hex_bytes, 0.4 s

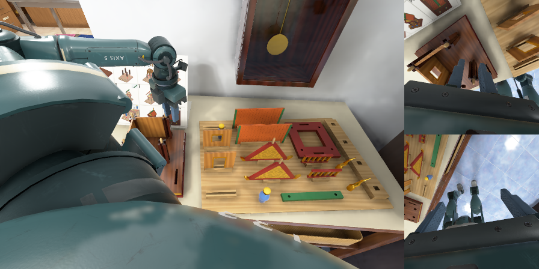R 375 174 29, 0 100 0, 66 0 -75, 110. L -100 429 463, 0 100 1, 73 1 -68, 28. Base. Head 49 49. Camera 629, 0 75 66, 100 0 0

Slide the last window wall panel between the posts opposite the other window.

800800800800800800000BADB3D8528057F6D6BBE4800800800800800
